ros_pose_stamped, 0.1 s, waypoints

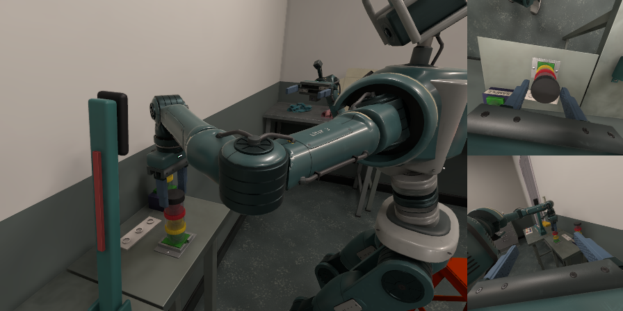R 346 -98 1163, 5 100 -7, 100 -5 -1, 110. L 416 432 964, -1 0 -100, -22 98 0, 62. Base. Camera -34 788 1301, 56 -74 -38, -79 -62 4
right_pose: {position: {x: 0.3459, y: -0.0980, z: 1.1631}, orientation: {x: -0.533, y: -0.501, z: -0.491, w: 0.474}}
right_gripper: {position: 0.1100}
left_pose: {position: {x: 0.4157, y: 0.4316, z: 0.9643}, orientation: {x: 0.110, y: -0.994, z: -0.001, w: 0.003}}
left_gripper: {position: 0.0615}
base: {forward: 0.0000, left: 0.0000, turn_left: 0.000}

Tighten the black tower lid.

right_pose: {position: {x: 0.3459, y: -0.0980, z: 1.1629}, orientation: {x: -0.533, y: -0.501, z: -0.491, w: 0.474}}
left_pose: {position: {x: 0.4152, y: 0.4314, z: 0.9682}, orientation: {x: 0.269, y: -0.963, z: -0.001, w: 0.003}}
base: {forward: 0.0002, left: 0.0002, turn_left: 0.000}
